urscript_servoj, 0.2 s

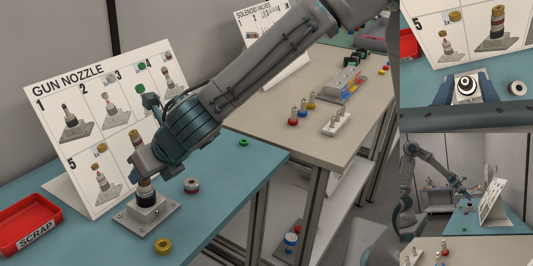R joints 9 15 35 121 -72 35 -81, 567 103 110, 61 -20 -77, -32 -95 -1, 40. Torso joints 433. Camera 206 574 547, 39 -77 -51, -89 -45 0
servoj([0.1597, 0.2594, 0.6085, 2.1147, -1.2505, 0.6103, -1.4133])
rq_move(163)
set_torso([0.433])

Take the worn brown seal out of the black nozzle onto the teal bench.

servoj([0.1525, 0.2673, 0.6029, 2.1202, -1.2721, 0.6076, -1.3902])
